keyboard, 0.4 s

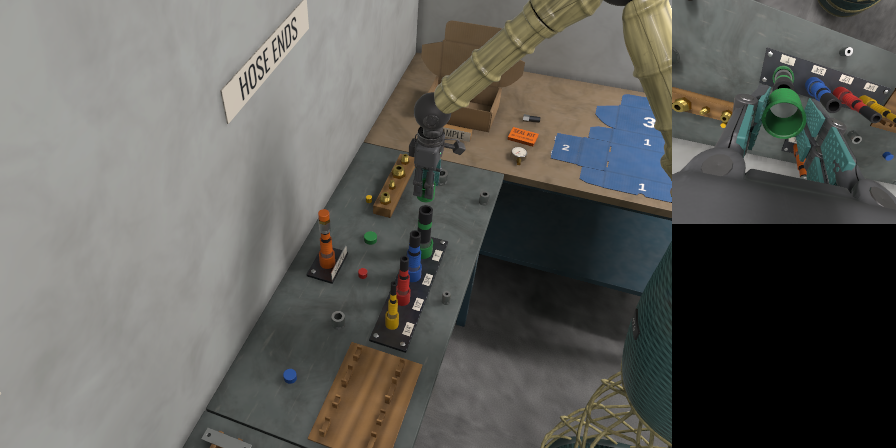R 190 1117 1207, 0 100 -1, -38 -1 -92, 43. Base. Camera 1388, -3 72 69, 100 4 0

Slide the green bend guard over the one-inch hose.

> d3 f26 x10
